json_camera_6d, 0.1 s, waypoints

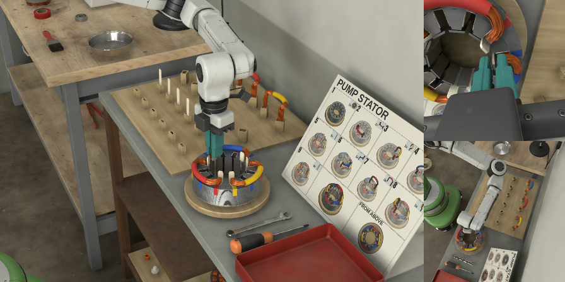R 6 23 1612, 1 84 54, -65 -41 64, 10. Base. Camera 1007, -1 -84 -55
{"arm": {"position": [0.006, 0.023, 1.612], "rotation": [-0.758, 0.362, -0.542, -0.652, -0.408, 0.640], "gripper": 0.010}, "base": [0.000, 0.000, 0.000]}

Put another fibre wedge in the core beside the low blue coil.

{"arm": {"position": [0.006, 0.024, 1.613], "rotation": [-0.754, 0.373, -0.541, -0.657, -0.411, 0.633], "gripper": 0.026}, "base": [0.000, 0.000, 0.000]}
